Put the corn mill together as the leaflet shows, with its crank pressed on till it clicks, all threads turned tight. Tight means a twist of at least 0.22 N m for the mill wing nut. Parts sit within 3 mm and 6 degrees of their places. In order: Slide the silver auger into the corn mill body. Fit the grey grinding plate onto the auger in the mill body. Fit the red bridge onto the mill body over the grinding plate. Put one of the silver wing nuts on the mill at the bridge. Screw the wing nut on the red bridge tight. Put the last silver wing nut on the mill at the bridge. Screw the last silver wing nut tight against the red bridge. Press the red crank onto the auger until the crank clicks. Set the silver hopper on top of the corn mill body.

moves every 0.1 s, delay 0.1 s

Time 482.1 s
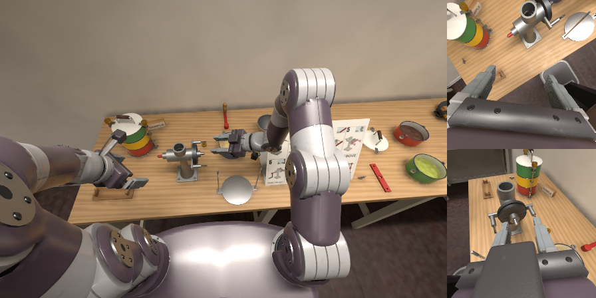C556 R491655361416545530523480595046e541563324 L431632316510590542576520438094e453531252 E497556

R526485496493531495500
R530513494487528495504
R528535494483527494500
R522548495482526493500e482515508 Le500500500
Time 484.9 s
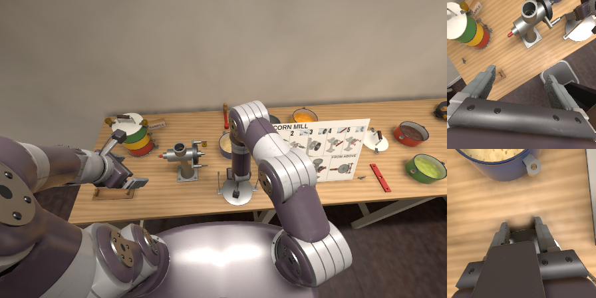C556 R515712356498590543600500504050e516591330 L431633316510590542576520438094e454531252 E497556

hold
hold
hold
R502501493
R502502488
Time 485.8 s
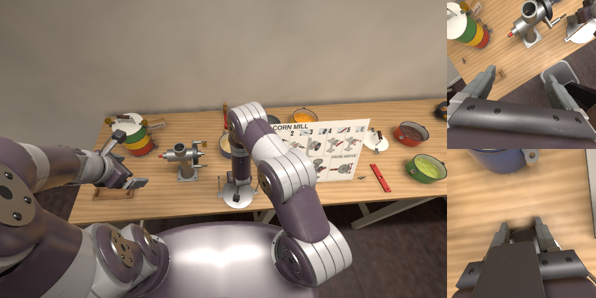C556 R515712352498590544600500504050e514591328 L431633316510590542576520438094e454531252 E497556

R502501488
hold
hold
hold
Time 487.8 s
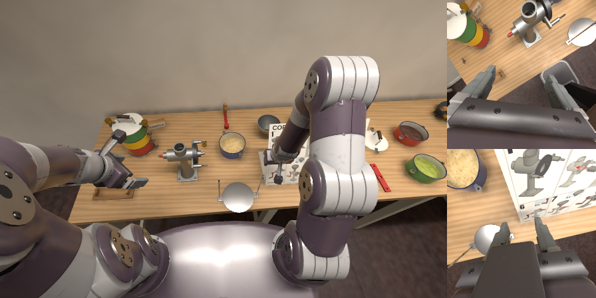C556 R554672349506594533600493499050e546551313 L431632316510590542576520438094e453531253 E497556

R555497491495505500500
R548499492497505501500
R543500492498504501500
R538500493498503501503
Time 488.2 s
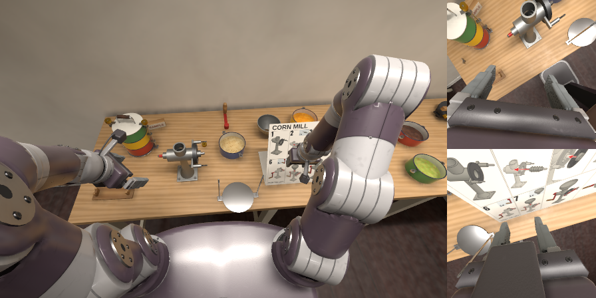C556 R575671345507596527600494493050e561550309 L431632316510590542576520438094e453531253 E497556

R533499496498503501500
R528499497
R526499497499501501500
R525498496499501501500e516503494 Le500500500
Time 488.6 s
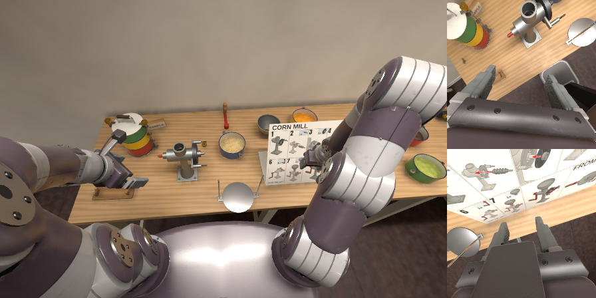C556 R588672343508596525599495490053e570551308 L431633316510590542576520438094e453531253 E497556

R531500496499501501500
R545502492499501501500
R555504491499500502500
R554513491500499502500
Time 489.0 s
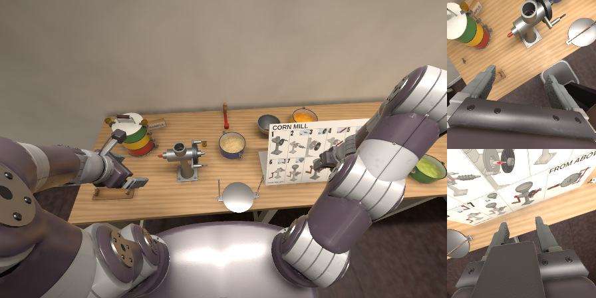C556 R604672341506597525599497489053e580553305 L431632316510590542576520438094e454531253 E497556

R551519493501497501500
R549523494501495501500
R546526494502494501500
R544528494503494501500
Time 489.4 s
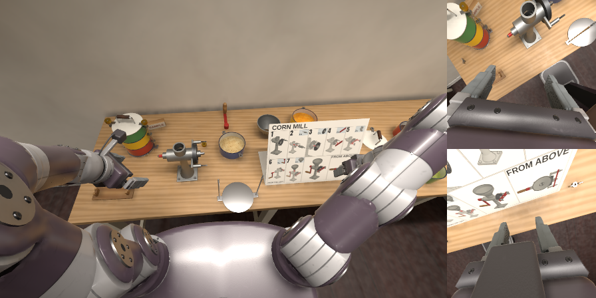C556 R628682337501597526600500495053e599567301 L431632316510590542576520438094e453531253 E497556

R542528495504493500500
R537526496504493499500
R525518498504495498500
R510508499
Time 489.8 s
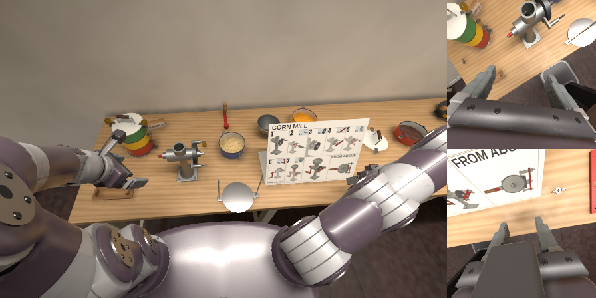C556 R643693335498595530600501504053e608579299 L431632316510590542576520438094e453531253 E497556

R501501500
hold
hold
hold
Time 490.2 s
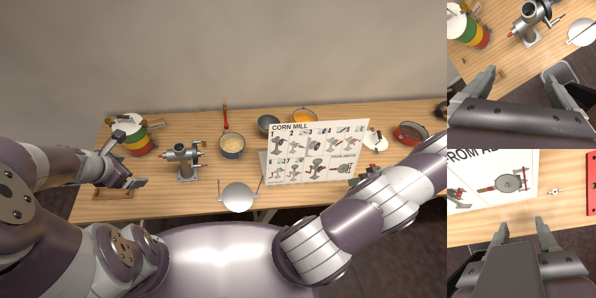C556 R645694335499595531600500505053e610582298 L431632316510590542576520438094e453531253 E497556

hold
R498499501
hold
hold
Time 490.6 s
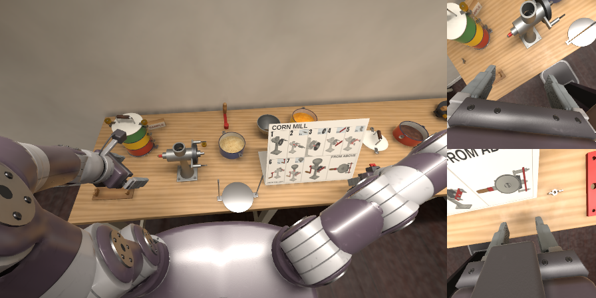C556 R644694336499595531600500505053e610582298 L431632316510590542576520438094e453531253 E497556

R499499500
hold
B500499500
B501493500
B502482501
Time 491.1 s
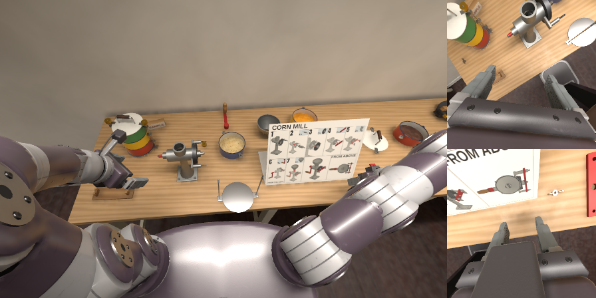C556 R645694336499595531600500505053e611583299 L431632316510590542576520438094e454531253 E497556

B504468501
B505457502
B507449502
B507444502
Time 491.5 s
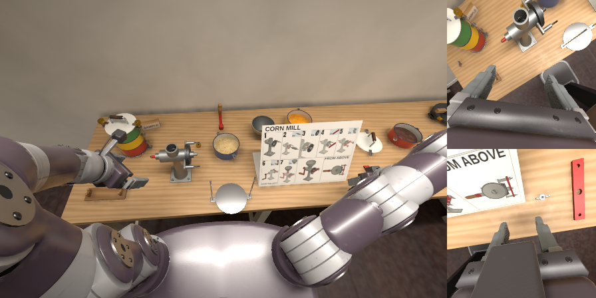C556 R646693336499595531600499505053e615583299 L432633316510590542576520438094e458531253 E497556

B507443502
B506447502
B506453502
B505464502
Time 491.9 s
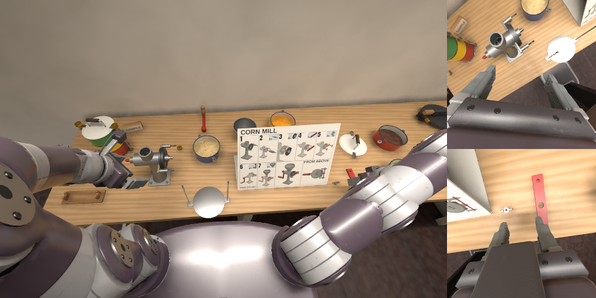C556 R644694336499595531600500505053e609582298 L430632316510590542576520438094e452531253 E497556

B503475501
B501488500
hold
hold
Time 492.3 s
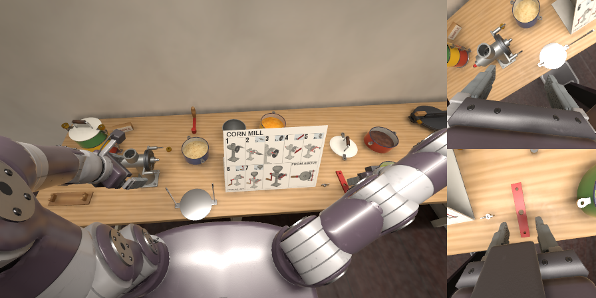C556 R643694335499595531600500505053e607582298 L429632316510590542576520438094e450531253 E497556

hold
hold
hold
hold
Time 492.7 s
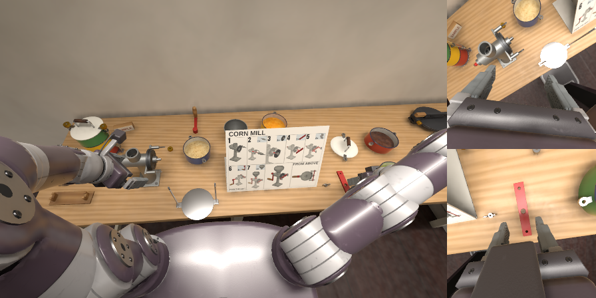C556 R645693336499595531600499505053e611582299 L431633316510590542576520438094e454531253 E497556

hold
hold
R498513506
R499528512
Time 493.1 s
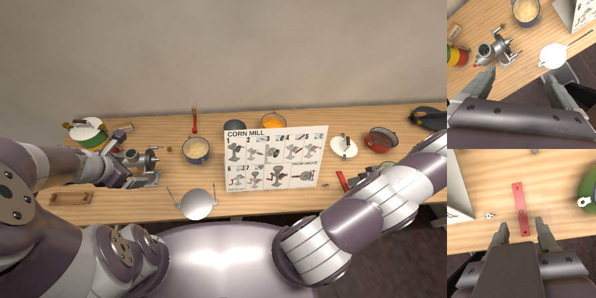C556 R644694336499595531600500505053e610582298 L431632316510590542576520438094e453531253 E497556

R499532513
R499528511
R498523509500500500500
R498518506
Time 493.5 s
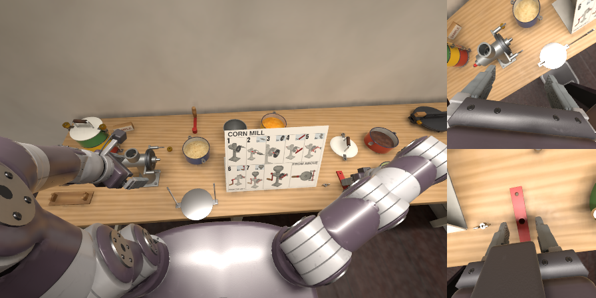C556 R644706341499595531600500505053e611594303 L431632316510590542576520438094e453531253 E497556

R498513503
R499508502
R500503501
hold
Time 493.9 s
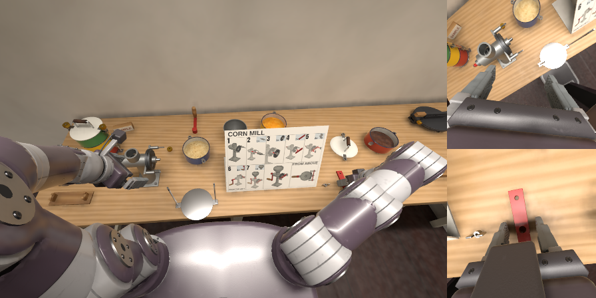C556 R644713343498595531600500505053e612601304 L431632316510590542576520438094e453531253 E497556

hold
hold
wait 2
R498499499
hold
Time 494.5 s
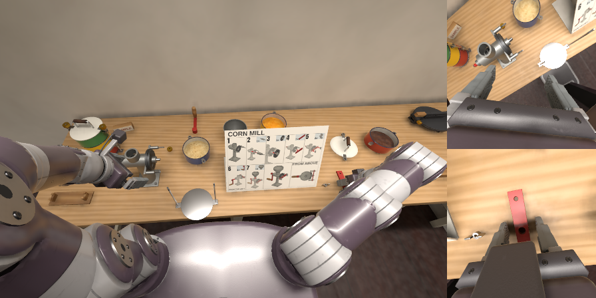C556 R644713343499595531600500505053e611601304 L431632316510590542576520438094e453531253 E497556

hold
hold
R499498499500500500460
R499498499500500500460
R499499499500500500460
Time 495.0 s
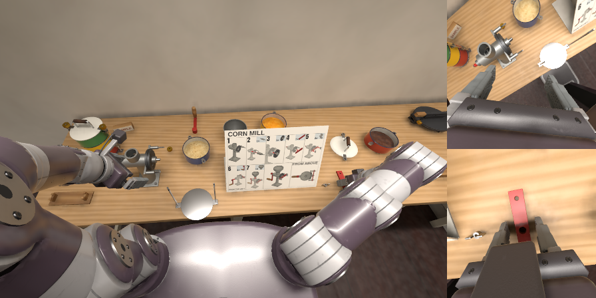C556 R644713343498595531600500505025e611601304 L431632316510590542576520438094e453531253 E497556

R499499499500500500475
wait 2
R499494499
R499484499
R500473499
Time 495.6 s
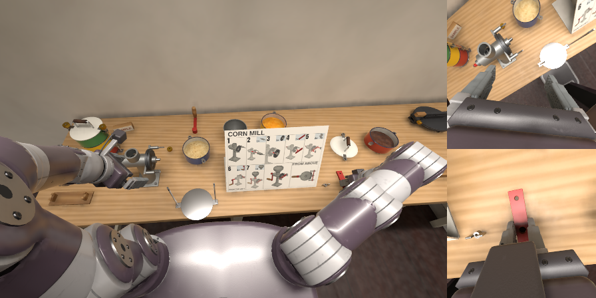C556 R644712343498595531600500505025e611600304 L431632316510590542576520438094e453531253 E497556

R499467497
R499465496
R499464496
R500471497
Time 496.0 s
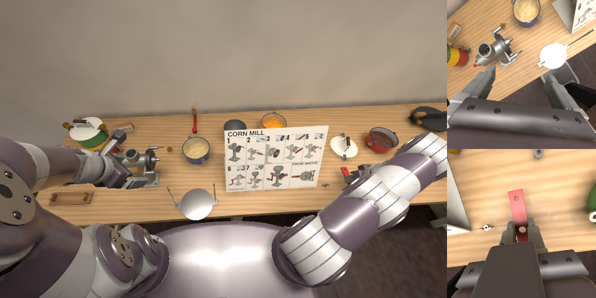C556 R644698342499595531600500505025e609586302 L431632316510590542576520438094e453531253 E497556

R500486498
hold
hold
R499498499
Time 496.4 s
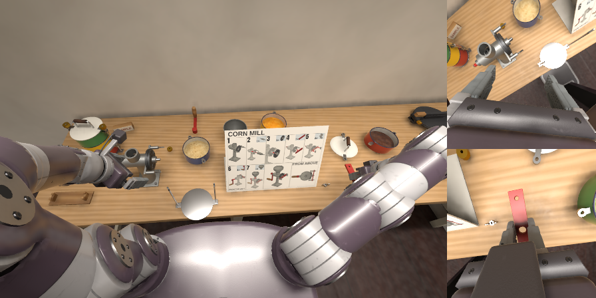C556 R644693341498595531600500505025e609584301 L431632316510590542576520438094e453531253 E497556

R488489500501502502500
R471474501502505508500
R459463502503506512500
R454459503504507513500
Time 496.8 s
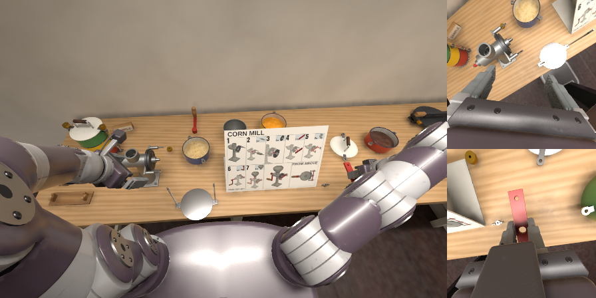C556 R639689342495594533600505501025e606579301 L431632316510590542576520438094e452531253 E497556

R454459504505507513500
R455460504505506513500
R455460504505506514500
R453460504505506514500
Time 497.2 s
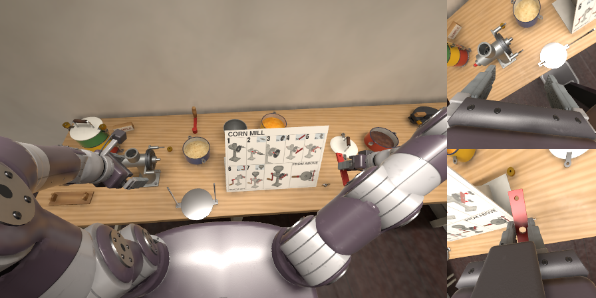C556 R618670344481589541596525491025e596560298 L431632316510590542576520438094e453531253 E497556

R452462504506506513500
R451464504506505513500
R448467503505504514500
R446471503504503514500
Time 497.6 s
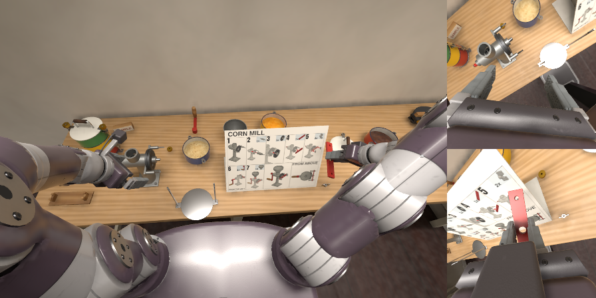C556 R601657346471582549590541486025e588552295 L431632316510590542576520438094e453531253 E497556

R445477504503502515500
R443482503502500516500
R441485503501500516500
R440487503501499516500
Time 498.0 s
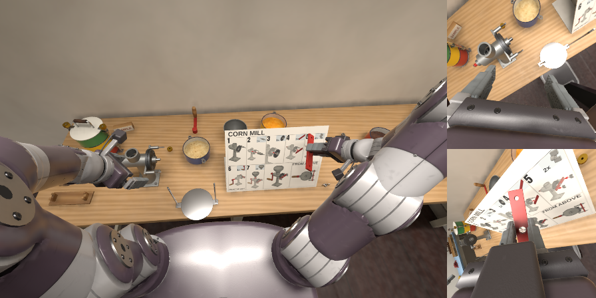C556 R575647348454571554578561485025e577545294 L431632316510590542576520438094e453531253 E497556

R440489502500498516500
R441490502500497515500
R441490501500496515500
R441490501500495514500
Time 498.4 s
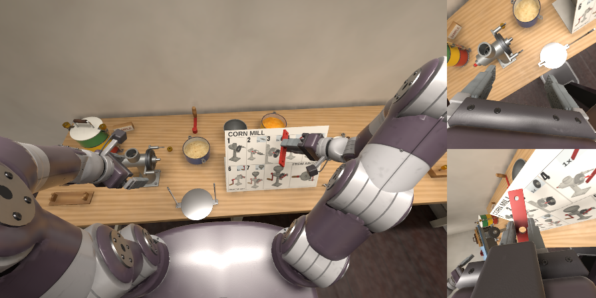C556 R553643350441561553565575487025e572545298 L431632316510590542576520438094e453531253 E497556

R441490501499494513500
R441490501500494512500e475507513 Le499500500
R441491500500493512500e474509514
R442492500501492511500
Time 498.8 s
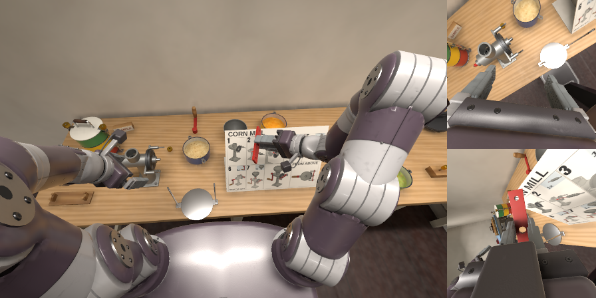C556 R528640351427549548551586491025e563546304 L431632316510590542576520438094e453531253 E497556

R443494500500492511500
R443497501500492511500
R443503501499493511500
R444509500498493510500
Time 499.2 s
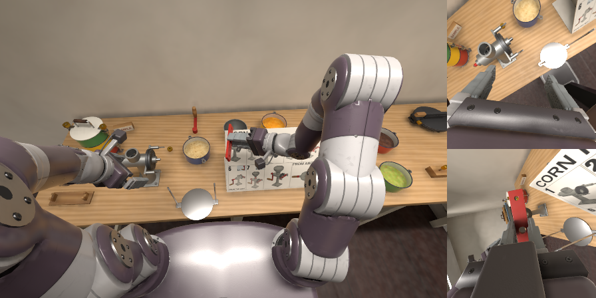C556 R504638352415536539538592496025e551551312 L431632316510590542576520438094e453531253 E497556

R446515500498494510500
R449520500498495510500
R452524500498496509500
R453527500498497509500
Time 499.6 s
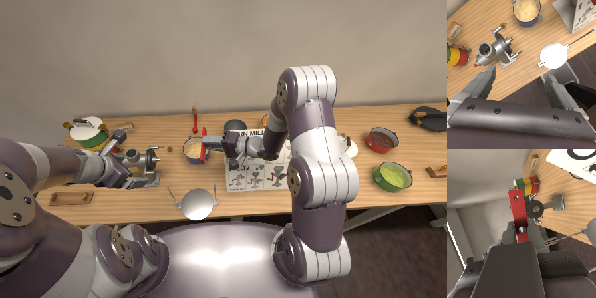C556 R481644353408525530524597496025e536563322 L431632316510590542576520438094e454531252 E497556

R454528500499498509500
R454529500500498509500
R454529500502498510500
R456527501504499511500
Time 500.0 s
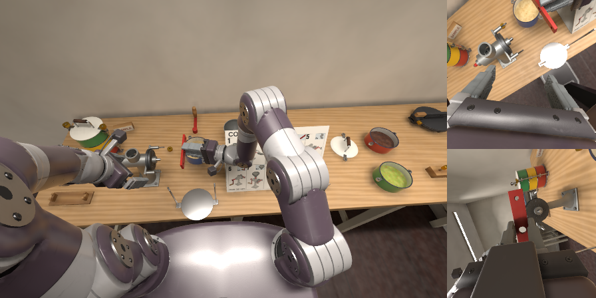C556 R460656354404513525512599495025e520581328 L431632316510590542576520438094e454531252 E497556

R467520500504500509500
R485509499
hold
hold
